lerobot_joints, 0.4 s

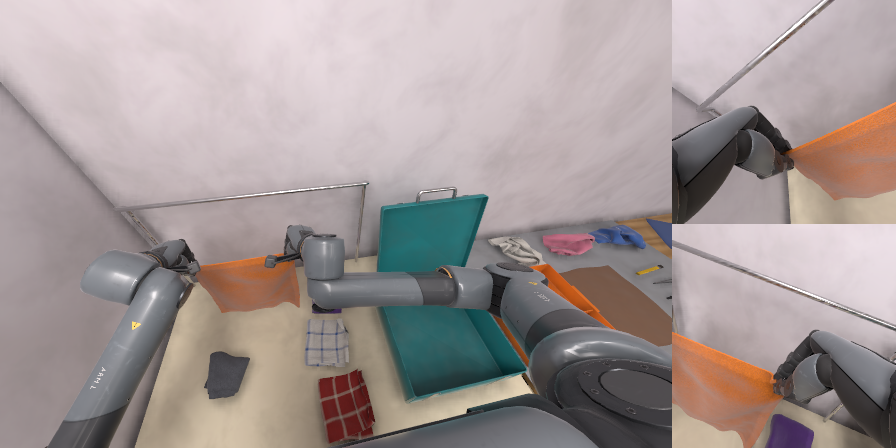R joints 41 40 -67 123 6 -73 95, 512 44 323, 17 34 -92, 98 -2 18, 0, tips 16 38 124, 24 51 125, 6 50 126, -13 48 121. L joints -4 34 -10 131 7 -79 39, 512 293 317, 15 1 -99, -97 -21 -15, 0, tips 16 -39 124, 24 -52 125, 6 -51 125, -13 -48 121. Torso joints 845. Base. Head -10 45. Camera 130 -14 802, 70 -12 -71, -17 -98 0
{"right_j1.pos": 41.1, "right_j2.pos": 40.1, "right_j3.pos": -67.4, "right_j4.pos": 123.3, "right_j5.pos": 5.8, "right_j6.pos": -73.1, "right_j7.pos": 95.5, "right_grip.pos": 0, "right_thumb_x.pos": 16.5, "right_thumb_y.pos": 37.7, "right_thumb_z.pos": 124.3, "right_index_x.pos": 23.8, "right_index_y.pos": 50.8, "right_index_z.pos": 125.0, "right_middle_x.pos": 5.6, "right_middle_y.pos": 50.4, "right_middle_z.pos": 126.2, "right_ring_x.pos": -12.6, "right_ring_y.pos": 47.6, "right_ring_z.pos": 121.1, "left_j1.pos": -4.3, "left_j2.pos": 33.6, "left_j3.pos": -9.9, "left_j4.pos": 131.5, "left_j5.pos": 7.4, "left_j6.pos": -78.9, "left_j7.pos": 39.2, "left_grip.pos": 0, "left_thumb_x.pos": 15.8, "left_thumb_y.pos": -38.6, "left_thumb_z.pos": 124.2, "left_index_x.pos": 23.9, "left_index_y.pos": -51.8, "left_index_z.pos": 125.3, "left_middle_x.pos": 5.6, "left_middle_y.pos": -51.4, "left_middle_z.pos": 124.6, "left_ring_x.pos": -12.6, "left_ring_y.pos": -47.5, "left_ring_z.pos": 121.1, "t1.pos": 844.5, "forward.pos": 0.0, "left.pos": 0.0, "turn_left.pos": 0.0, "pan.pos": -9.9, "tilt.pos": 45.1}

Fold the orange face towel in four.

{"right_j1.pos": 41.0, "right_j2.pos": 40.6, "right_j3.pos": -67.4, "right_j4.pos": 123.2, "right_j5.pos": 6.2, "right_j6.pos": -71.6, "right_j7.pos": 94.6, "right_grip.pos": 0, "right_thumb_x.pos": 18.7, "right_thumb_y.pos": 59.2, "right_thumb_z.pos": 116.4, "right_index_x.pos": 22.9, "right_index_y.pos": 38.9, "right_index_z.pos": 120.2, "right_middle_x.pos": 5.6, "right_middle_y.pos": 42.2, "right_middle_z.pos": 121.5, "right_ring_x.pos": -13.1, "right_ring_y.pos": 47.9, "right_ring_z.pos": 121.0, "left_j1.pos": -6.8, "left_j2.pos": 38.4, "left_j3.pos": -6.2, "left_j4.pos": 132.8, "left_j5.pos": 17.9, "left_j6.pos": -72.0, "left_j7.pos": 29.6, "left_grip.pos": 1, "left_thumb_x.pos": 19.2, "left_thumb_y.pos": -62.4, "left_thumb_z.pos": 114.7, "left_index_x.pos": 22.9, "left_index_y.pos": -37.3, "left_index_z.pos": 119.5, "left_middle_x.pos": 5.6, "left_middle_y.pos": -45.1, "left_middle_z.pos": 121.3, "left_ring_x.pos": -13.1, "left_ring_y.pos": -48.2, "left_ring_z.pos": 121.1, "t1.pos": 844.7, "forward.pos": -0.1, "left.pos": 0.0, "turn_left.pos": 0.0, "pan.pos": -9.9, "tilt.pos": 45.1}
